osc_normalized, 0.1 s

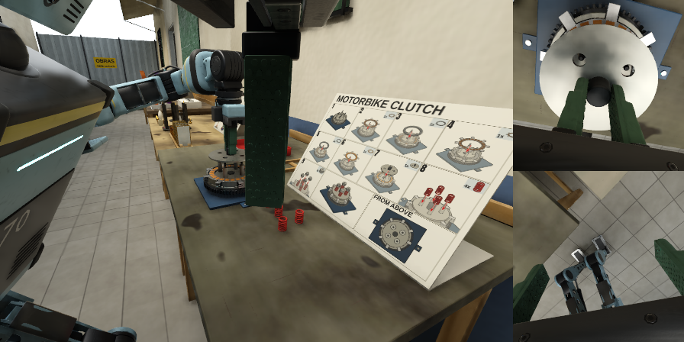R 399 -338 253, 0 0 -100, -35 -94 0, 110. L 459 245 121, -1 0 -100, 21 -98 -1, 23. Base. Camera 389 -398 307, 21 91 -36, 98 -22 1

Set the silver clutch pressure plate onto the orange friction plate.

[0.000, 0.000, 0.000, 0.000, 0.000, 0.000, -1.00, -0.001, -0.002, -0.021, 0.000, 0.000, 0.000, 0.87, 0.000, 0.000, 0.000]
